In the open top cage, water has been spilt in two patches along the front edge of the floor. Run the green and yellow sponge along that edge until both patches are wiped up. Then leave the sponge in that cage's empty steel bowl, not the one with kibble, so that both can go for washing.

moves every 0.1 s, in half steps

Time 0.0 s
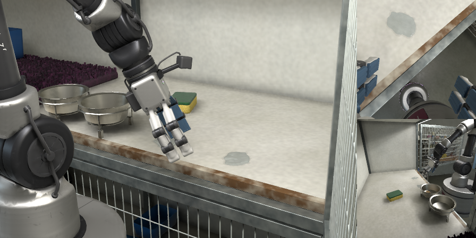C520 R502592468544590498503496400120e431486418

hold
R501502508500496498500
R506504521502490498500
R510508541502482496500
R515512560505474492500
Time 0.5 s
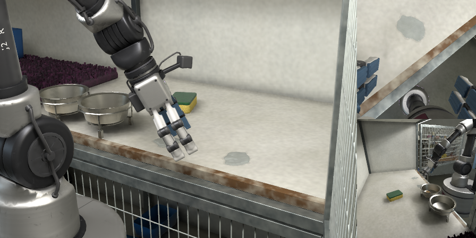C520 R503593474545589503512497401120e433486420

R516514574505468490500
R515514576507466491500
R513512577507464489500
R511512577509464489500
R507510579509464491500
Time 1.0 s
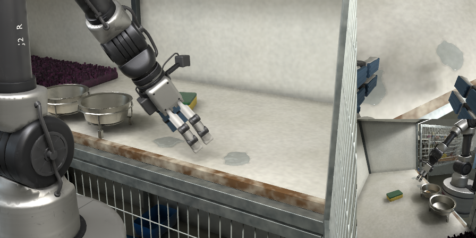C520 R507596493550584522541500409120e441485430

R503508577509464493500
R501504578509464493500
R499500578510464495500
R495494582510462497500
R492490586508462499500
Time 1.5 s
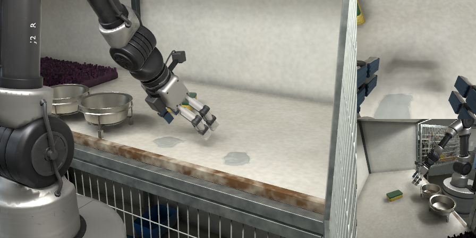C520 R507597513543580543568503427120e447486439

R492484588508462501500
R490482591506462501500
R488476591504464502500
R488474589500466502500e519508534
R488468589498466502500
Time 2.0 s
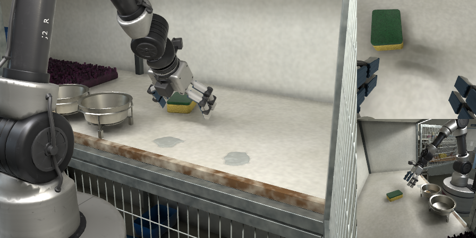C520 R504594534527578556586506450120e453487448

R484468595492462499500
R485454603488460497500
R484468595488464497500
R483472583490470497500
R483476561492478497500
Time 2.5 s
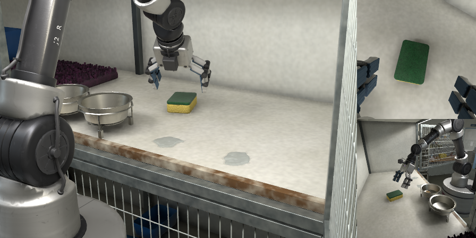C520 R500585557511584554597501478120e457492459

R489484537494486497500
R494492518
hold
hold
hold
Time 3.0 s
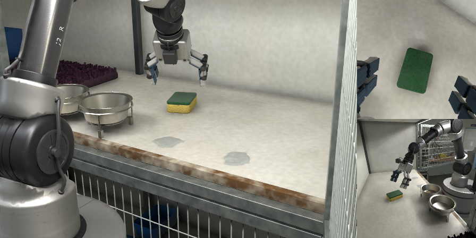C520 R499584561510585553598500482120e458494462

R501510506500500500473
R503524512500502500500
R502538520
R504544524
R504540522500502500500
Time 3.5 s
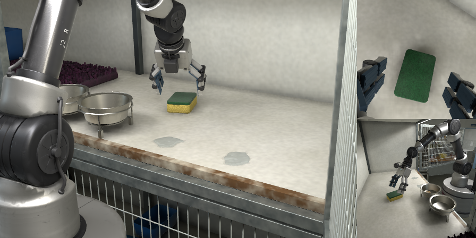C520 R500591565510585552598500481098e460496467

R503534516
R501530512
R501526510
R501516506
hold
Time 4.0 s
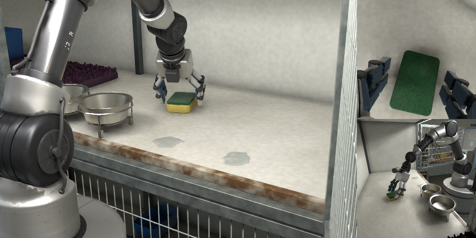C520 R500597568510585552598500480093e462500472

hold
R500500500502500500460
R500500500500500500460
R500500500500500500460
R500500500500500500460
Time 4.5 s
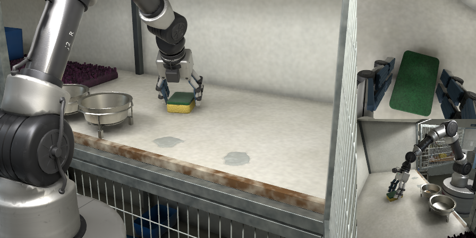C520 R500597568510584553598500480077e462500472

R500500500500500500464
hold
hold
hold
hold
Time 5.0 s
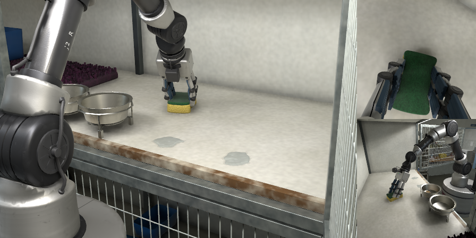C520 R501597567511584553598500480048e462500472

hold
hold
R500504500500500500496
hold
hold
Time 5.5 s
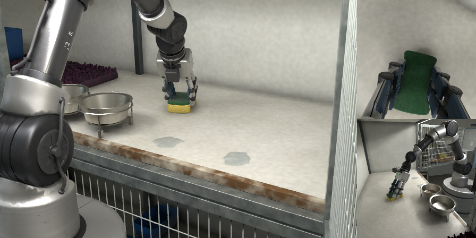C520 R501597567511584553598500480046e462500472

hold
hold
R499486494500502500500
R501470486500504500500
R509460469500506500500
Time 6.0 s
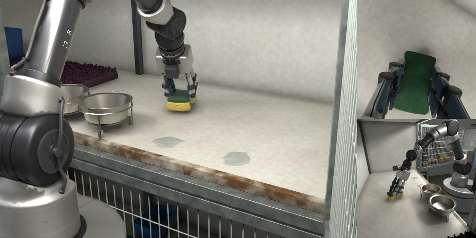C520 R501593566512584553598500478046e461498469

R519462447500508500496
R533476425500510500509
R542494409498512500500
R549504400498514500500
R551504398498514500507
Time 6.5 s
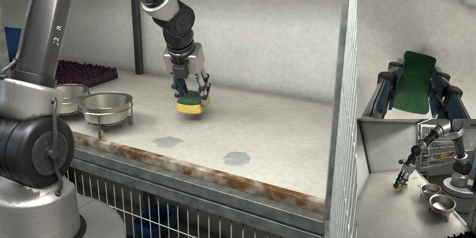C520 R510590545517584551595500469047e459492457

R551504396500512500500
R551504396500512500500
R551506394498514500500
R551506394498514500500
R549506396498512500500
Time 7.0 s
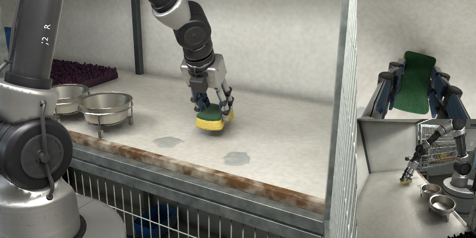C520 R522590518522584550591501459046e458488444

R551504396498512500500
R551504394498514500500
R553506394498514500500
R553506394498514498500
R551506394498512500500
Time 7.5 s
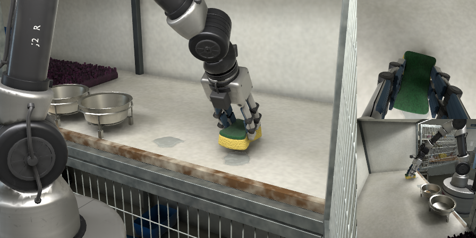C520 R535591492527584547586500449046e458487436

R551506396498512500500
R546506406500512500500
R539504425498510500500
R527502448498508500500
R514502473
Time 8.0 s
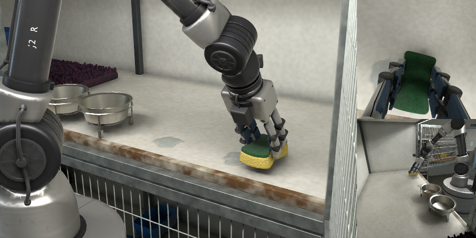C520 R544592472531584544582500442046e460487432

hold
R502500500
hold
hold
hold
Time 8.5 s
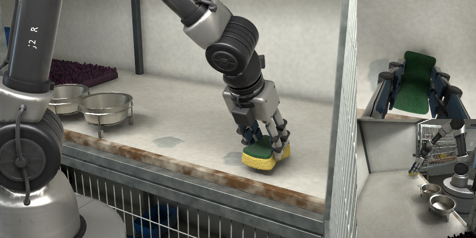C520 R544592472531584544581500442046e461487432

R492514505500498500500
R485526511
R472530520500498500500
R463522527500498500500
R451512532
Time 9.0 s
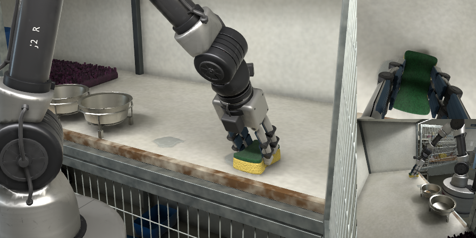C520 R539597476531584544582499443046e461487433

R441508537
R436506543502498502500
R436504543
R438504541
R438504541500500502500
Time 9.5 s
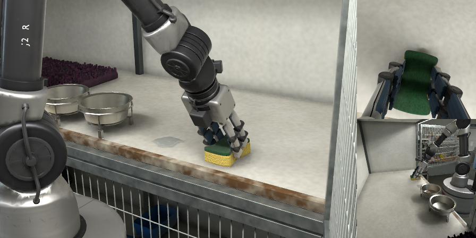C520 R524597486531584544582499443046e452486433

R436504541
R436502541
R436504541500494502500
R436502541500490502500
R436502539500486502500
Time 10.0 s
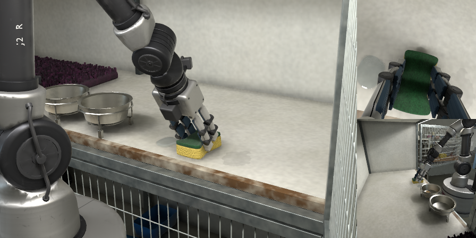C520 R509597496530584545584499446046e445485432

R434502540502482502500
R434504540502480502500
R434502540500478502500
R436502543500476504500
R436502545500476504500
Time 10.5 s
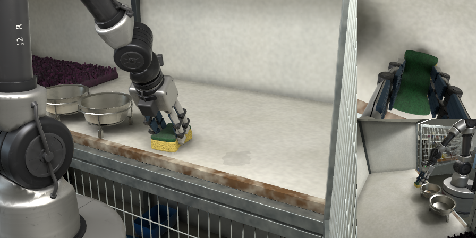C520 R493598505521584549592499462046e442485430

R436502543500478502500
R438500541500478502500
R451488536502480502500
R467472527502482502500
R484442523502484502500
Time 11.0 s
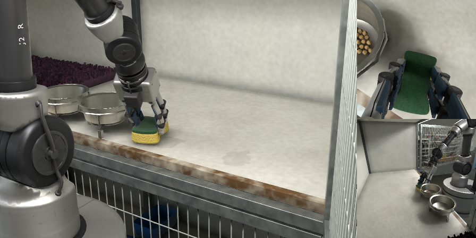C520 R482594514512584553598500478046e441485430

R496416518500484502500
R500400522500482500500
R498404528500482500500
R493426532500484500500
R491450529500488500500
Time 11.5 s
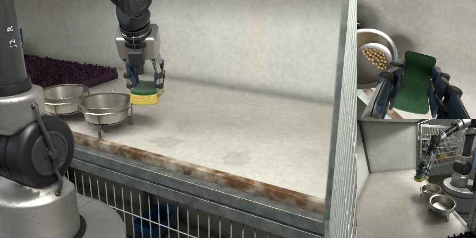C520 R481573520504584553600500492046e437485423

R494476518
R497492508
hold
hold
hold
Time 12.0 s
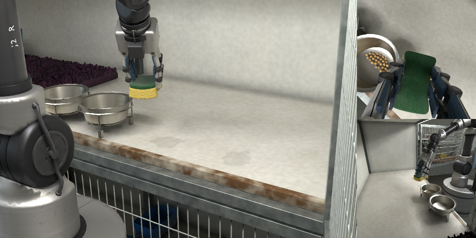C520 R480571522503584554600500493046e437485424

R485500507500496500500
R469500515500492500500
R443500529500486500500
R422500539500482500500
R408500546500478500500
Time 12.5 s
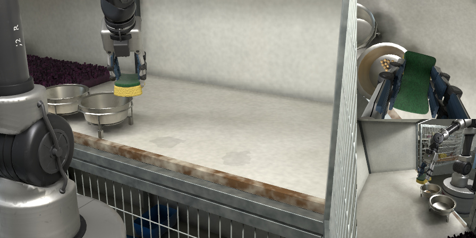C520 R468571528498585553600499504046e438485424

R401500548500476500500
R401500548500476502500
R399500547500476502500
R399500549502474502500
R399500549502474502500
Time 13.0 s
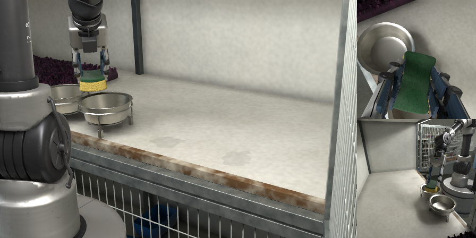C520 R443571541487585552597499525046e440485431

R401500548500476502500
R408500546500478502500
R426510538500482500500
R445520527502486500500
R471538513502492502500
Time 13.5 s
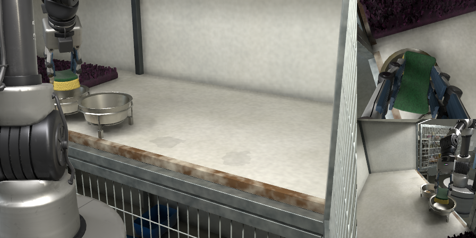C520 R424574550480585549592499539046e439486443

R490548505
R498554502
R502548500500500500500
R500542500
R500534498
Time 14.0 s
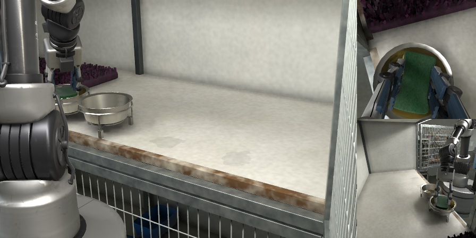C520 R423586550479585549592500540046e439487449

R500522498
hold
hold
hold
R500502500500500500522
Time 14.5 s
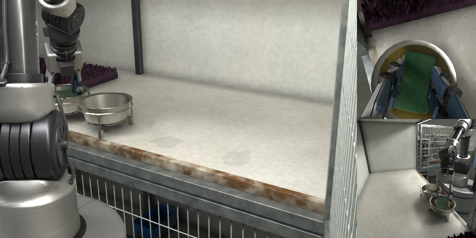C520 R423587550479585549592500540046e439488450

hold
hold
hold
hold
hold
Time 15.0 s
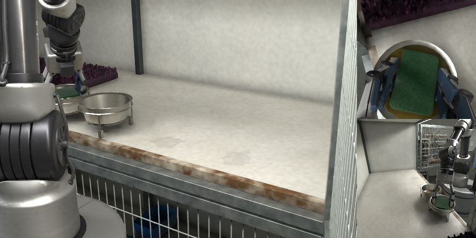C520 R423588550479585549592500540068e439488451

R502488500
R502470498
R502448496
R501430490
R502420478
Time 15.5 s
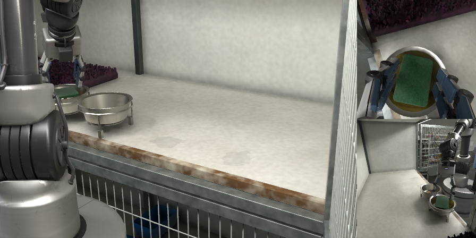C520 R424576549479585549592500540068e439487445

R506420456
R507430446500500500540
R506446450500500500540
R505468468498500500540
R501488488498500500540
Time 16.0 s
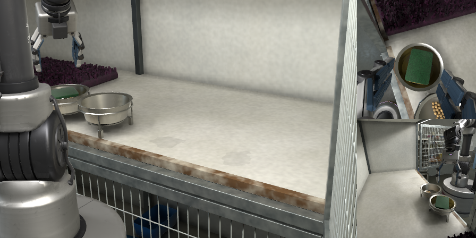C520 R425563538479585549592500540086e440485429

R500500500498500500538
hold
hold
hold
R500500500
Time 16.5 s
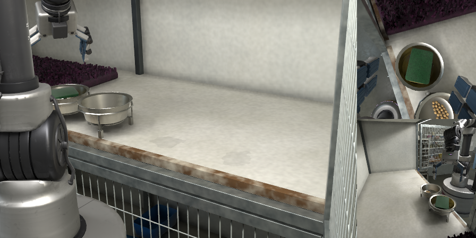C520 R425563538479585548592500540120e440485429

hold
hold
hold
hold
hold
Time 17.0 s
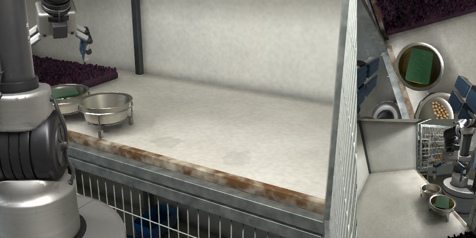C520 R425563538479585548592500540120e440485429

hold
hold
hold
hold
hold
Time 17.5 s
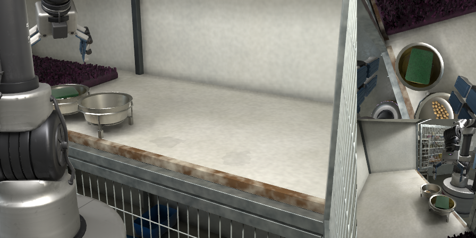C520 R425563538479585548592500540120e440485429

hold
hold
hold
hold
hold
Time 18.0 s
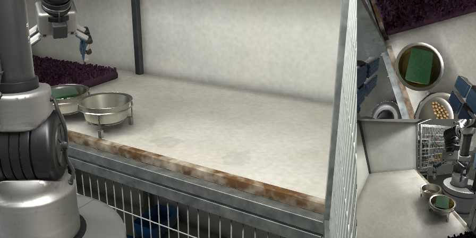C520 R425563538479585548592500540120e440485429

done
